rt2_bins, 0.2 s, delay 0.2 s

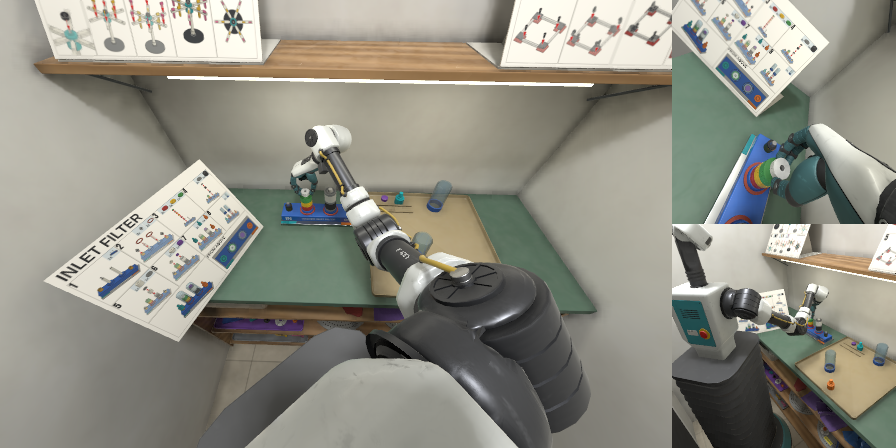R 583 -332 133, -1 0 -100, 72 69 -1, 22, tips 15 28 124, 24 66 125, 6 65 125, -10 40 59, -22 40 54. Base. Head -38 50. Camera 59 -52 669, 49 -39 -78, -62 -79 1

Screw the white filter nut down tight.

0 128 128 127 128 128 42 237 128 128 128 128 128 128 128 128 128 128 129 127 128 128 128 128 128 128 128 128
